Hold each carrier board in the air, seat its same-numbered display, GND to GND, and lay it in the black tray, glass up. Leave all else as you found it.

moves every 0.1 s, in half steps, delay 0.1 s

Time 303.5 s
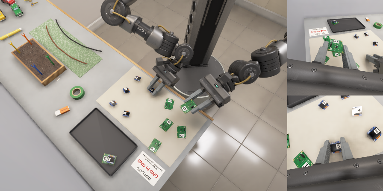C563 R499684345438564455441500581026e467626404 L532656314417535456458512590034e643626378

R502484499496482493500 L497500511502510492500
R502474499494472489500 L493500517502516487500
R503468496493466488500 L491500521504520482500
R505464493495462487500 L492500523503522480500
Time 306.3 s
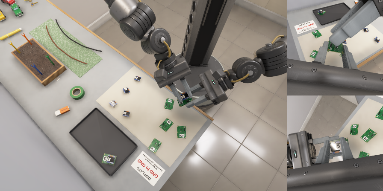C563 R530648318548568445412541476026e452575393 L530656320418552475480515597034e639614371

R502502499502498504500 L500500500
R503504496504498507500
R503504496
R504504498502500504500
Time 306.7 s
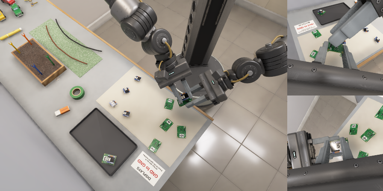C563 R530648318546571446411539475026e453574391 L530656320418552475480515597034e639614372

R503504501
R503504501
hold
hold
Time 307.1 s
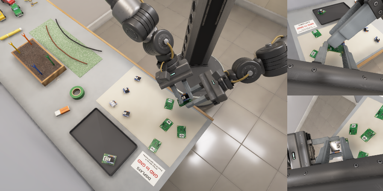C563 R531649318546571446411539476026e453574390 L530656320418552475480514597034e639614372

hold
R503506501
R505510502
R507514501
R507516501
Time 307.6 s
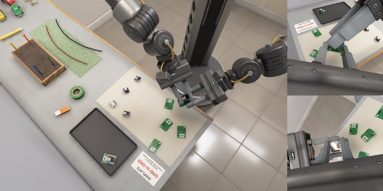C563 R531650318546571446411539476026e453575390 L530657320418552475480514597034e639614372

R507518501
R508518502
R508516502501500502500
R505510502
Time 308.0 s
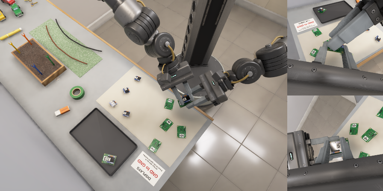C563 R532651317545570445411539476026e454576389 L531657319419553475479514597034e639614372

R499500503
R496492505
R496492502
R498496501
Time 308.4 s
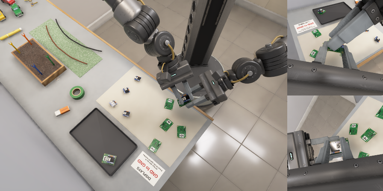C563 R531650318545571446411538476026e454575390 L530656320418552475480514597034e639614372

hold
hold
L502500499500500500514
hold
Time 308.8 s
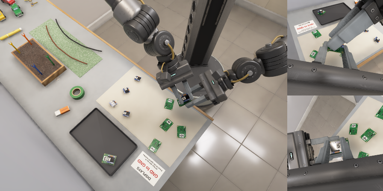C563 R531650318545571446411538476026e454575390 L530656320418552475480514597034e639614371

hold
hold
R500496500
R490486503
R475476504501502502500 L501500502
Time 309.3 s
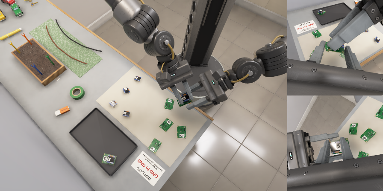C563 R531650318545571446411538476026e453574391 L530656320418552475480514597048e639614371

R444472498501510506500 L505496504
R417476490501518511500 L512492505
R398492480501524515500 L522486506
R393510474503526519500e492486514 L527482508e534512500
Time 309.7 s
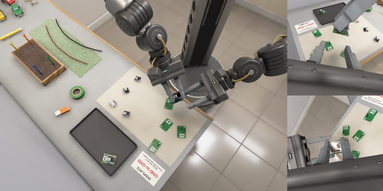C563 R521645317539573444408535482026e450572395 L531655320418552475480515597048e641614371

R393524467506528519500 L524486507
R395530466507530521500 L517490507
R397538465509532520500
R399544466508532519500 L503498501
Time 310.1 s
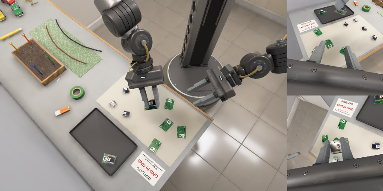C563 R499649311518579441403523501026e449570397 L536652322418552475480515597048e647616371

R403548464510530518500
R405552463510530518500e529508457
R412554464510530518500
R416558466511528517500
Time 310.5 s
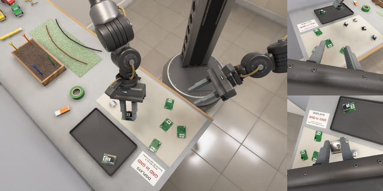C563 R478659304495584445403510523026e453572390 L536652322418552475480515597048e647616371

R421566468512526514500
R430566472510524510500
R453558480507516508500
R476544490503510505500
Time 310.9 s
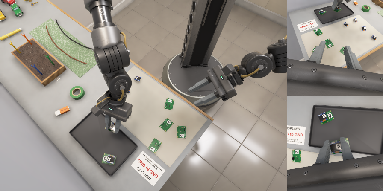C563 R462671297478586455409499541026e462578380 L536652322418552475480515597048e647616371

R492524498
hold
hold
hold
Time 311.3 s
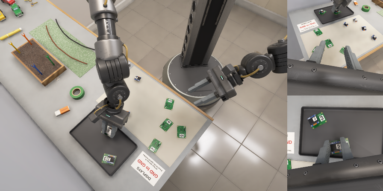C563 R458677296474586457411496545026e466582377 L536652322418552475480514597048e647616371

L500500500
R502504499
R502512499
R502520499
R501526502
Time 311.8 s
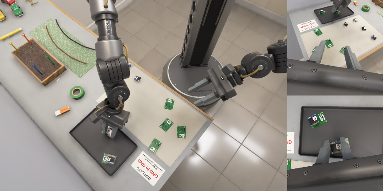C563 R458678296474586457411496545026e467583377 L536652322418552475480514597048e647616371

R500524500
R500516500
R500508500500500500512
R501502502
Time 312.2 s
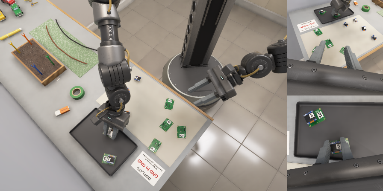C563 R458683296474586457411496545026e468586376 L536652322418552475480514597048e647616371

hold
hold
hold
hold
R508484507
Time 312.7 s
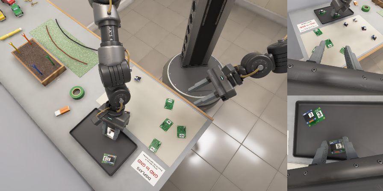C563 R458683296474586457411496545038e468586376 L536652322418552475480514597048e647616371

R518468515498498501512
R541454533493496504500
R563454548489494504500e461462533
R582460555487492505500
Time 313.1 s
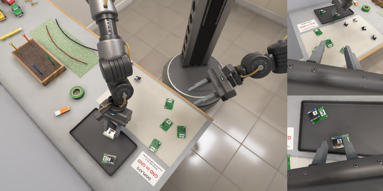C563 R462678299474585455410496544039e464582379 L536652321418552475480514597048e647616371

R591470558485492506500
R595482558484492504500
R598490558484492504500
R598496558482492505500
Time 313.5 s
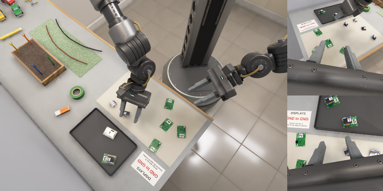C563 R480671311474579444408497539050e459579384 L536652322418552475480514597048e647616371

R600500557482490505500
R601506556482490505500e537532468
R599512553482490505500e549542460
R599520548481492503500e557566462
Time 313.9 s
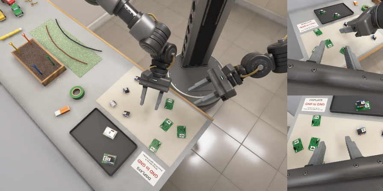C563 R500671322475570433406498534050e462584381 L536652322418552475480515597048e647616371

R592528543483492502500e557586478
R567532527488494502500e556560474
R539532513492496502500
R517520502
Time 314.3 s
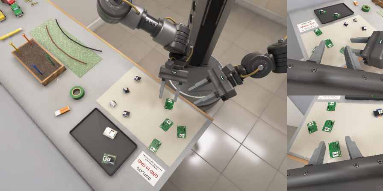C563 R518676331478562425404500528050e474597374 L536652322418552475480514597048e647616371

R506508499498500501500
hold
hold
hold
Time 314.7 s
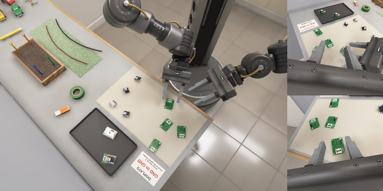C563 R520678331478560423404500528050e478597371 L536652322418552475480514597048e647616371

hold
R501508497
R497516495
R494522489
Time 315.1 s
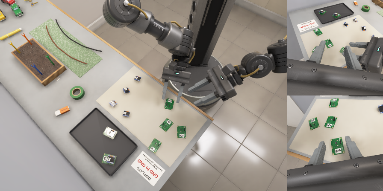C563 R520679331478560423404500528050e479597370 L536652322418552475480514597048e647616371

R494526489
R495524491
R498516496
R499508498
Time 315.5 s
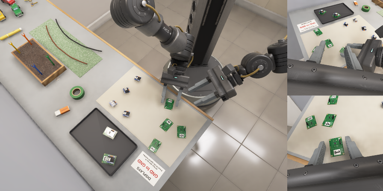C563 R519684329478560423404500528050e489591362 L536652322418552475480514597048e647616371

hold
hold
R498500501500500500460
R498500501500500500460
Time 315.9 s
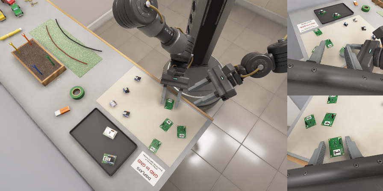C563 R519685329478560423404500528050e490591362 L536652322418552475480515597048e647616371

R498500501500500500460
R500502500500500500463
R500500500502500499500 L501498502
R496492502506502499500 L504492503500502504500
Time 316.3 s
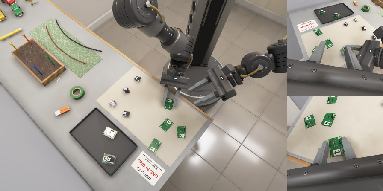C563 R519685329478560423404500528034e490590362 L536652322418552475480515597048e647616371

R490476503511502499500 L507486505502504508500
R484450504512500493500e431468533 L512474514507508512500
R483426502513496486500e414436542 L515462519510510518517
R489418501510488481500e397420561 L516458521511512521500
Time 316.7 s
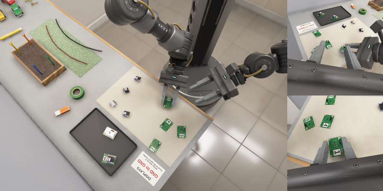C563 R517680329478565427404500529034e481588366 L538649323415548478482512598048e650617371

R500420500505482477500e394434581 L511462519511510521500
R509420495499476473500e395460600 L499472514510508518500
R517420493496474472500e406484604 L491486509506506511500
R526420488493472474500e429496591 L489494504
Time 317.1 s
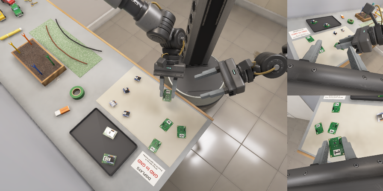C563 R516664329496571429403513519034e461576381 L540642327408537488487502599065e654619371

R534422488489474476500e450494568
R549426485486476478500e474492539 L502500499499500503500
R558432482483478482500
R555448484483484489500
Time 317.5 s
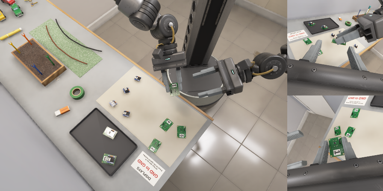C563 R522648327521564426405530500034e450574395 L538641327407535489489501599065e653618372

R542466489485492494500 L500500500
R522484495
R508494498
hold
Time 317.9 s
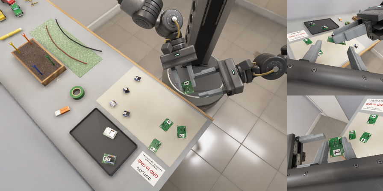C563 R531640324529556423407535490034e451575394 L538641327407534489489501599065e653619372

hold
L490504499
L477510499
L460514497501500502500
